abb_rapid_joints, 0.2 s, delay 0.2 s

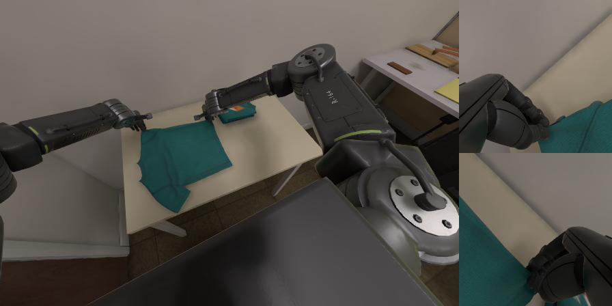R joints 92 33 -123 86 47 -43 85, 629 -174 69, 3 0 -100, 100 -4 3, 0, tips 11 39 102, 18 47 106, 3 49 106, -11 40 102, -24 42 92. L joints 91 18 -120 66 63 -40 69, 686 101 95, 4 0 -100, -100 4 -4, 0, tips 12 -32 105, 18 -42 105, 5 -41 106, -11 -38 102, -24 -40 92. Torso joints 693. Base. Camera 121 -31 599, 48 -24 -84, -44 -90 0
T_ROB_R: MoveAbsJ [91.8,33.2,-122.8,85.8,46.7,-43.1,84.6], vmax, fine, tool0;
T_ROB_R: g_MoveTo 0.0;
T_ROB_R: Set_thumb [10.6,39.3,101.6];
T_ROB_R: Set_index [17.9,46.8,105.7];
T_ROB_R: Set_middle [3.3,48.7,106.3];
T_ROB_R: Set_ring [-10.6,40.2,102.4];
T_ROB_R: Set_little [-23.6,42.0,92.1];
T_ROB_L: MoveAbsJ [91.3,18.3,-120.3,66.4,62.7,-40.0,69.1], vmax, fine, tool0;
T_ROB_L: g_MoveTo 0.0;
T_ROB_L: Set_thumb [11.9,-31.8,104.9];
T_ROB_L: Set_index [18.0,-41.9,105.4];
T_ROB_L: Set_middle [4.8,-40.6,106.1];
T_ROB_L: Set_ring [-10.7,-38.2,102.4];
T_ROB_L: Set_little [-23.5,-40.1,92.0];
Set_torso [693.1];
Set_base [0.0,0.0,0.0];

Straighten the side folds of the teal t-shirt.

T_ROB_R: MoveAbsJ [92.0,33.6,-122.8,86.6,46.2,-43.5,85.1], vmax, fine, tool0;
T_ROB_R: Set_thumb [16.7,65.1,85.7];
T_ROB_R: Set_index [16.2,27.4,96.3];
T_ROB_R: Set_middle [4.1,36.2,100.4];
T_ROB_R: Set_little [-23.5,42.8,92.1];
T_ROB_L: MoveAbsJ [91.7,18.6,-120.3,67.4,62.1,-40.2,69.9], vmax, fine, tool0;
T_ROB_L: Set_thumb [17.9,-67.5,84.2];
T_ROB_L: Set_index [15.3,-21.3,95.6];
T_ROB_L: Set_middle [4.0,-29.7,99.8];
T_ROB_L: Set_ring [-10.7,-38.1,102.4];
T_ROB_L: Set_little [-23.4,-40.9,91.9];
Set_base [38.3,0.0,0.0];
